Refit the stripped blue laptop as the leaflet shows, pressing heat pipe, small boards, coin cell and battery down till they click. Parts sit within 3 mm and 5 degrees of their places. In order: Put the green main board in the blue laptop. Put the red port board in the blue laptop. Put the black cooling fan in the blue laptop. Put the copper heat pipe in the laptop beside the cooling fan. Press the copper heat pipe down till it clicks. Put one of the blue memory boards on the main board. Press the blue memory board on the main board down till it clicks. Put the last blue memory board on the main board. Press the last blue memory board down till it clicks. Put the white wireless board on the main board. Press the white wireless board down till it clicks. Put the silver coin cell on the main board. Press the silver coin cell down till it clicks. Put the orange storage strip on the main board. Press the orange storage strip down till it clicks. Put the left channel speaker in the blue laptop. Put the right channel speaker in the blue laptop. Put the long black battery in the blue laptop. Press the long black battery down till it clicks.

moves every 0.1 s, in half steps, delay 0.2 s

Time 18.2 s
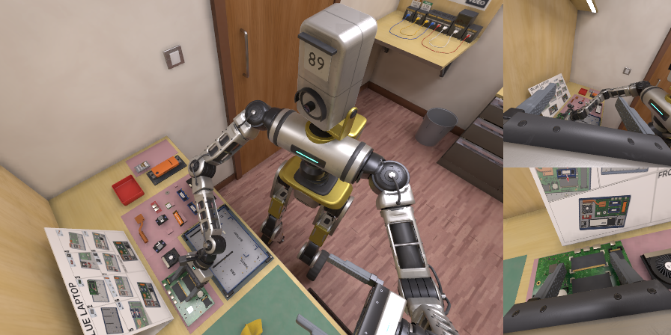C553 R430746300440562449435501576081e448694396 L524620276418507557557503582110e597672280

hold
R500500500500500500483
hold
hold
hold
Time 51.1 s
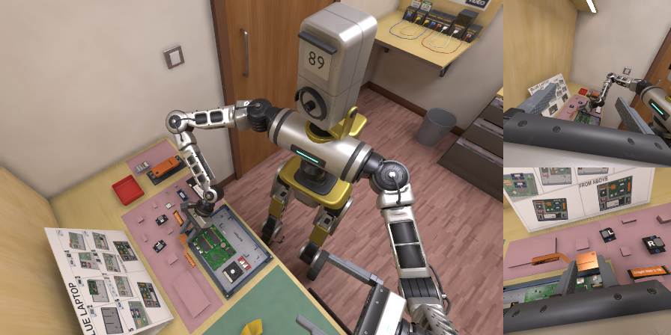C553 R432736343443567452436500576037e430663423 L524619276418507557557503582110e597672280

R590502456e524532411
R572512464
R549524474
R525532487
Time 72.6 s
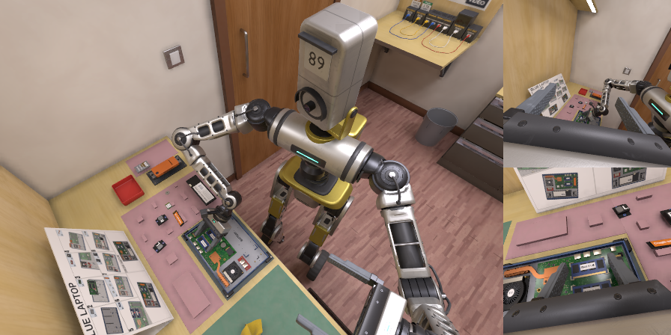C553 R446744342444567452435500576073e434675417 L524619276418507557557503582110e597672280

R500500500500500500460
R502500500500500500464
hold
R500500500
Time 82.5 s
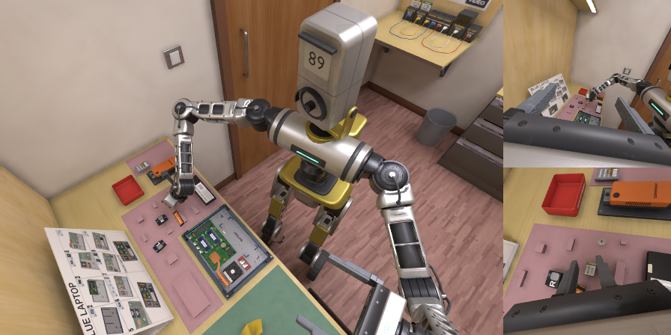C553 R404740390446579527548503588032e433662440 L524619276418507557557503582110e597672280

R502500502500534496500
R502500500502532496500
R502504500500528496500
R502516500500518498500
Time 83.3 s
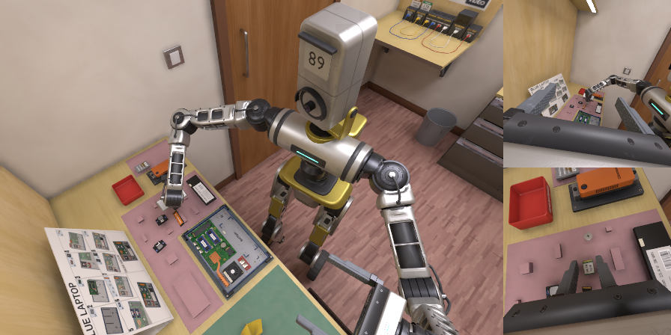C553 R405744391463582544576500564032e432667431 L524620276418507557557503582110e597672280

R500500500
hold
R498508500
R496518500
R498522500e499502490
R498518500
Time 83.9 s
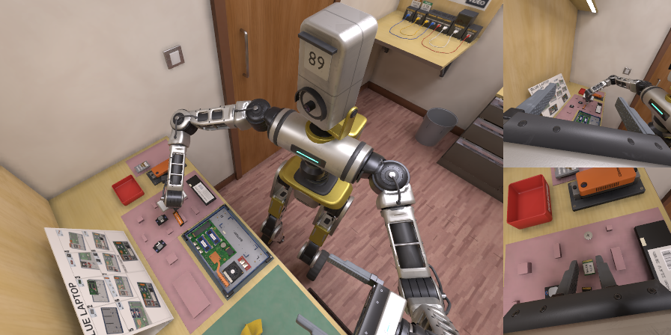C553 R404745391463582544577500564032e432667431 L524620276418507557557503582110e597672280

R500510500
hold
hold
hold
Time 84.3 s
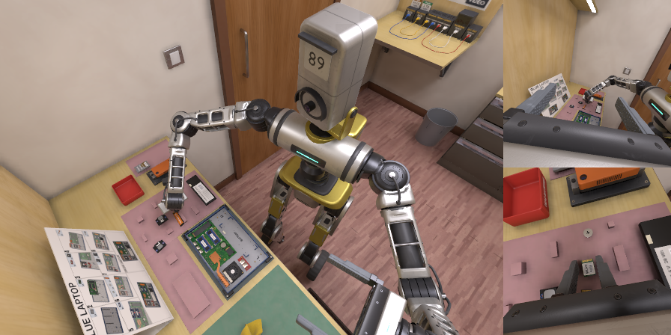C553 R404749391463582544576500564032e432668429 L524620276418507557557503582110e597672280

R500500500500502500485
hold
hold
hold
R500488500
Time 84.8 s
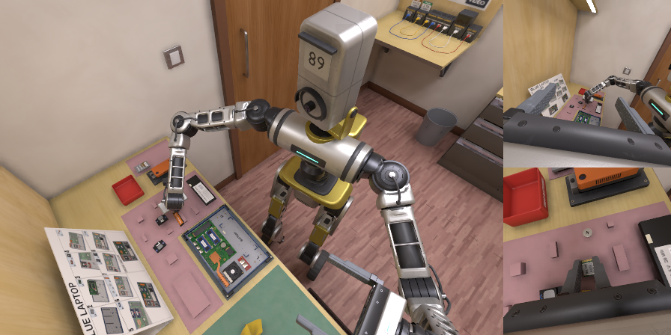C553 R404749391464582544577500564021e432668429 L524620276418507557557503582110e597672280

R500466500
R511448491
R533444472
R557458453
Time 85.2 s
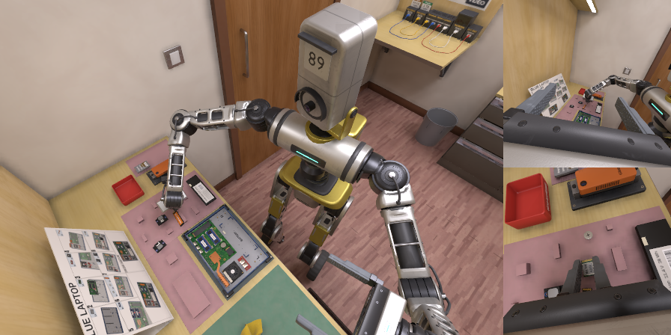C553 R404744391464582544577500564021e432667430 L524620276418507557557503582110e597672280

R576480439500498500500
R583496434
R585502432
R587502432e507516421
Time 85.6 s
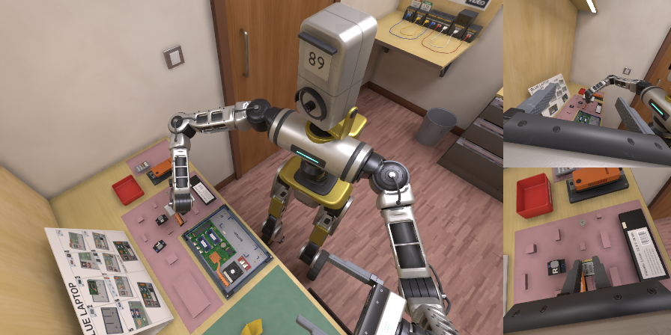C553 R418737380463582543576500565021e431666425 L524620276418507557557503582110e597672280

R587500432e510502410
R585500430e513488404
R585500430e521480397
R587500432e529472396
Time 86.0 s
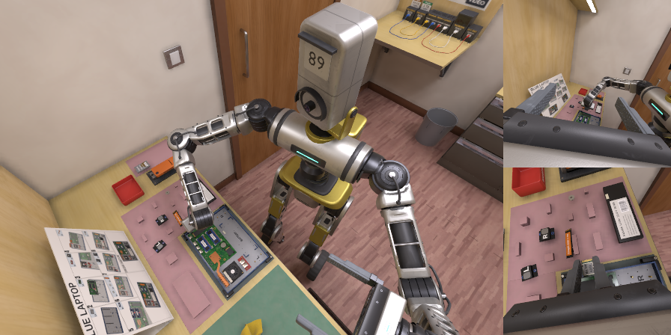C553 R437737365463582544576500565021e433670408 L524619276418507557557503582110e597672280

R587500432e541472395
R585500432e549474400
R583500432e557490411
R572508442e555508432
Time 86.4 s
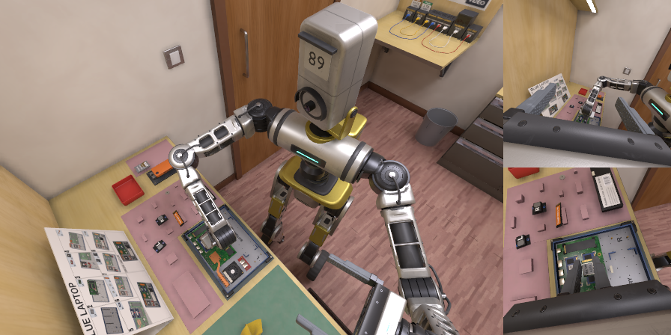C553 R456737349463582544576500565021e439665385 L524619276418507557557503582110e597672280

R554520458500498500500
R531532474
R513538489
R502532498
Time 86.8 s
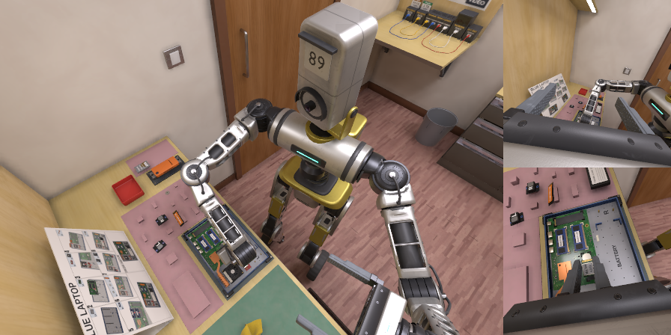C553 R470740338462582544576500565021e451665369 L524620276418507557557503582110e597672280

R500518502
R500506500
R500502500
hold
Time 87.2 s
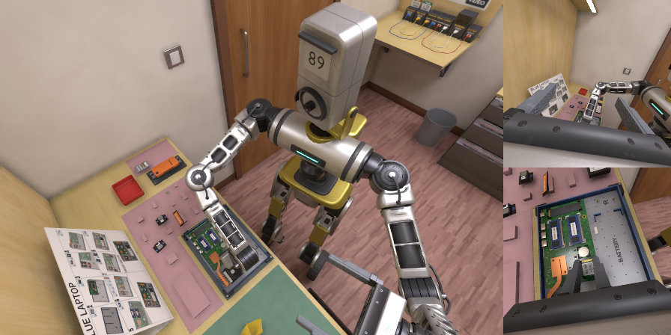C553 R471745338462582544576500565021e454669367 L524620276418507557557503582110e597672280

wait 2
R500502498
R500506498500502500500
R500510498
R500510498
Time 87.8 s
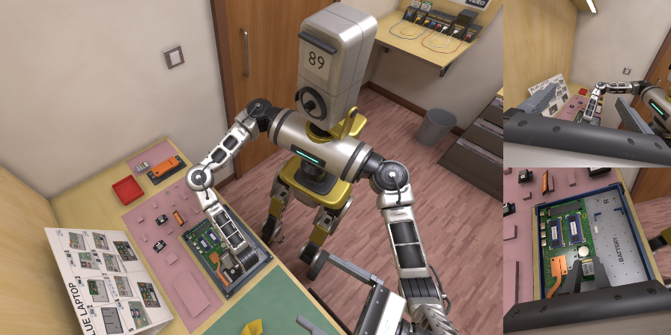C553 R471746337463582544576500565021e454670367 L524620276418507557557503582110e597672280

R500506500
hold
hold
R500500500
hold
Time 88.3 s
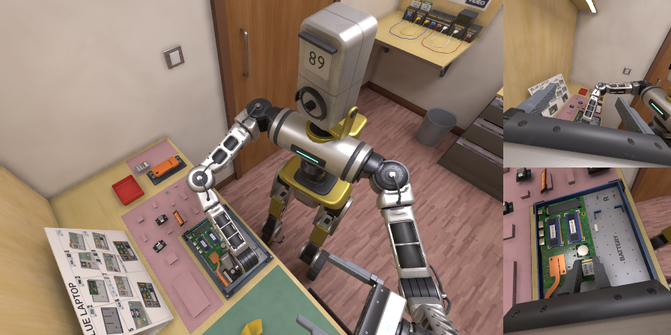C553 R471747337463582544576500564021e455671367 L524620276418507557557503582110e597672280

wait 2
R500500500500500500510
R500502500500500500506
hold
R500502500
hold
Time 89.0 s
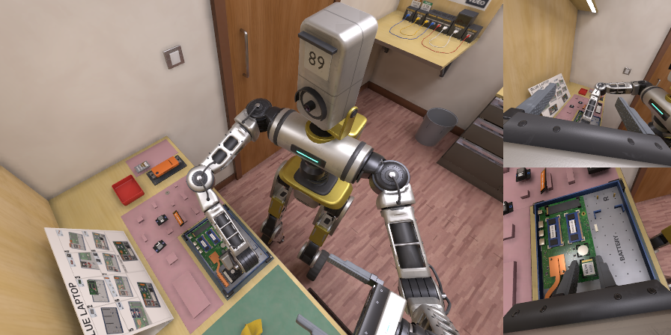C553 R471747337463582544576500564029e455671367 L524620276418507557557503582110e597672280

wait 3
R500496500
R502484498
R504478496500500498480
hold
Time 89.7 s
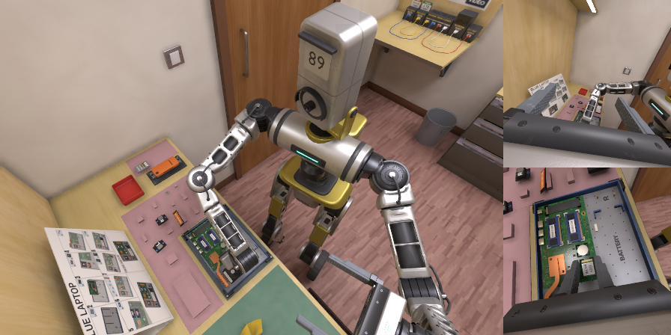C553 R471747337463582544576500565027e455671367 L524620276418507557557503582110e597672280

R500498500
hold
R500504500
R500510500
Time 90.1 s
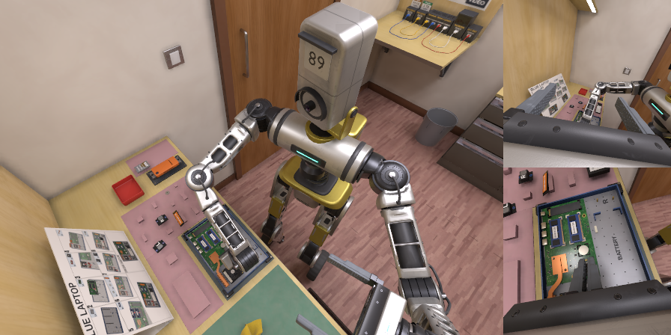C553 R471744337463582544576500565004e454669367 L524620276418507557557503582110e597672280

R500516500
R500518500
R500518500
R500524500
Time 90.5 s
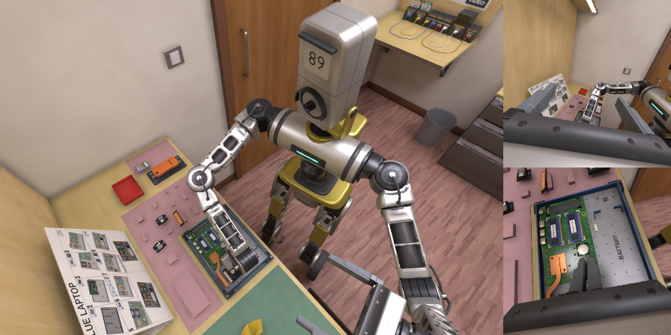C553 R471746337463582544576500564004e455670367 L525619276418507557557503582110e597672280

R500526500
hold
hold
R500506500
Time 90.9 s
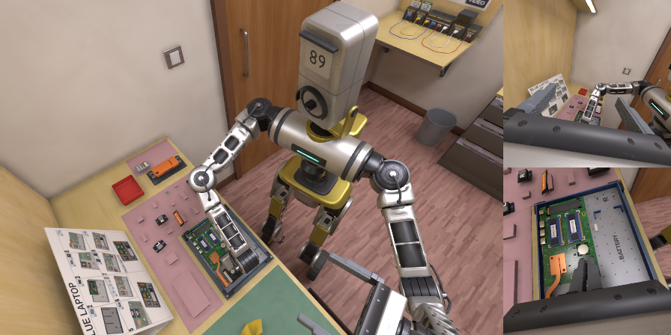C553 R471746336462581545577500564004e456671366 L525619276418507557557504582110e597672280

R498484502
R485458514498498498500
R467442530500496502526e458448525
R447462550502494504500e452450538
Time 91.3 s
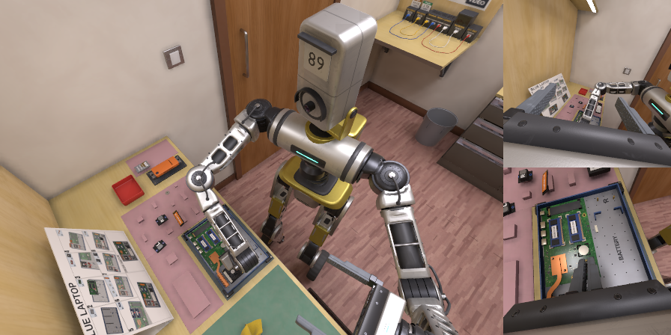C553 R470744337463582544576499565004e455670367 L524620276418507557557503582110e597672280

R430488562502494504500
R421500569504494504500
R421500571504492504500
R423498571504492504500
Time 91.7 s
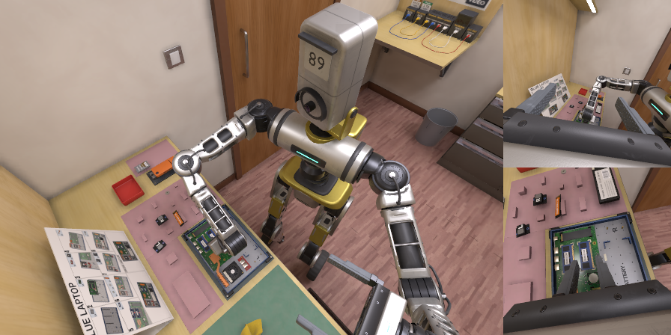C553 R458737348459580543573501568030e444661376 L524620276418507557557503582110e597672280

R423498569504492504500
R423500569504492504500e470476570
R423500569504492504500
R423500569502492504500
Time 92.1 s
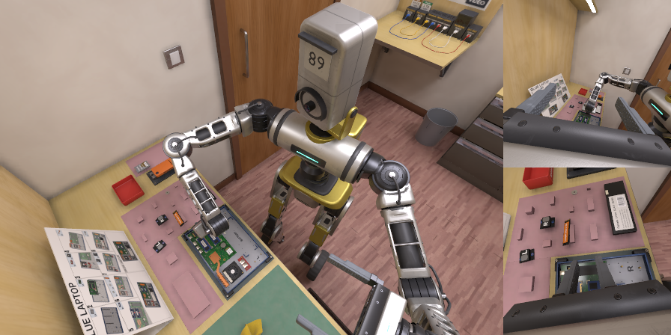C553 R441737364455578543569500573030e435658392 L524619276418507557557503582110e597672280

R423500571503492506500
R423500569505492506500
R423500569504492504500e494500589
R423500569502492504500e501514599
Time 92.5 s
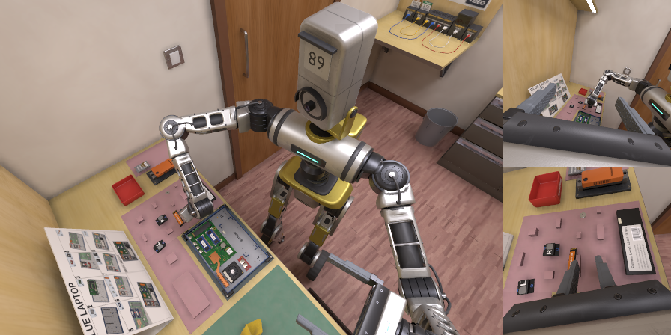C553 R424737380449575542564501577030e430654409 L524619276418507557557503582110e597672280

R423500571502492504500e506508592
R423498569505490506500e511504583
R427500565505492506500
R441510553502494504500
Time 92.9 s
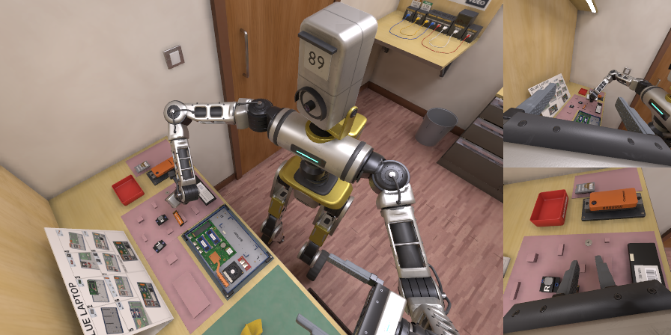C553 R407737395445573540559500581030e430655429 L524620276418507557557503582110e597672280

R458522537
R478530519500498502500
R495532507
R500520500
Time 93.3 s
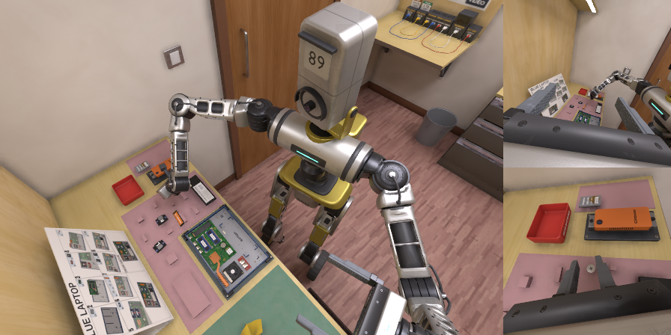C553 R395740405442571539556500583030e432655439 L524619276418507557557503582110e597672280

R502508498
hold
R500500500
R500502500
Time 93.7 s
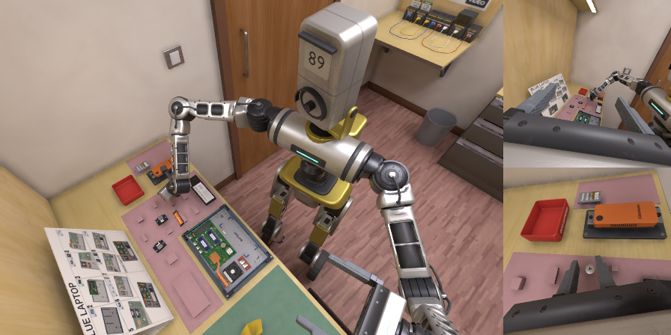C553 R395744405441571539556500583030e432657438 L524620276418507557557503582110e597672280

R500512500
R500524500502498500500
R500528500
R500526500500500500500
R500514502
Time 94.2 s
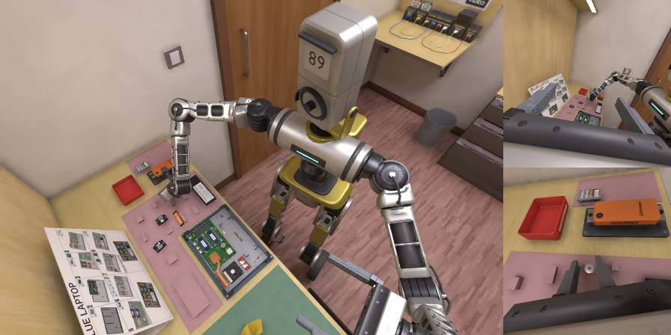C553 R395747406441571539555500583030e432658436 L524620276418507557557503582110e597672280

hold
hold
R500500498
R500500498500500500487
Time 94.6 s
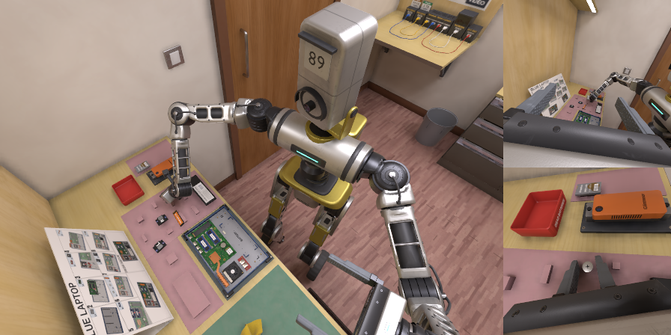C553 R395750406441571539555499583030e432660434 L524620276418507557557503582110e597672280

hold
hold
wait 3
R500478500
R502454498
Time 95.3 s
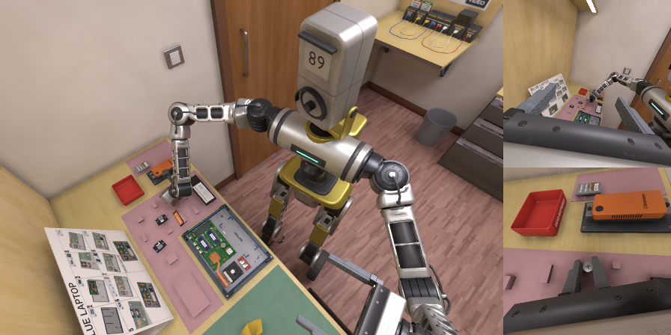C553 R395750405441571539555499583019e432660434 L524620276418507557557503582110e597672280

R515438488500502500500
R531436472500504500500
R553458452500506500500
R571486436500508500500
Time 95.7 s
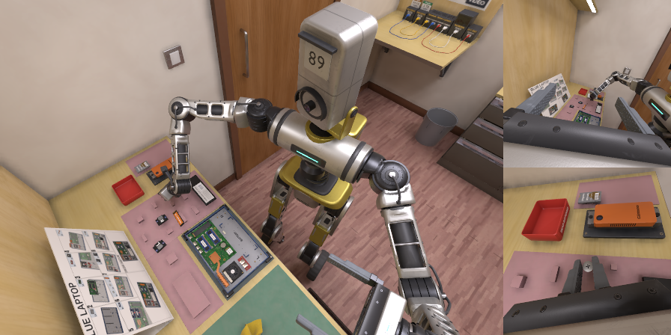C553 R396742404441571539556500583019e432657438 L524619276418507557557503582110e597672280

R581500429500510500500
R581500429502510500500
R581500429502510500500e500520405
R580502427500510500500e505518405
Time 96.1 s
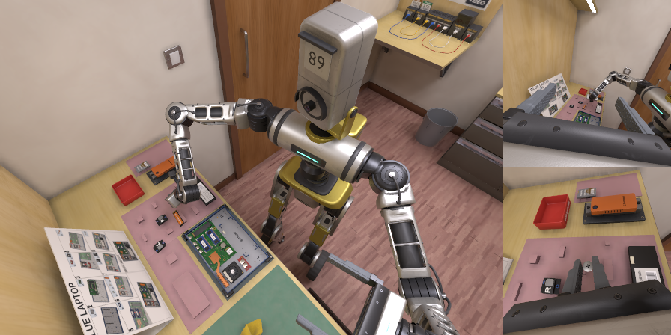C553 R411736391444571542560500580019e430658428 L524620276418507557557503582110e597672280

R580502427500510500500e513520404
R581500429500510500500e519508401
R581500429500508500500e528494392
R580500427500508500500e536488393
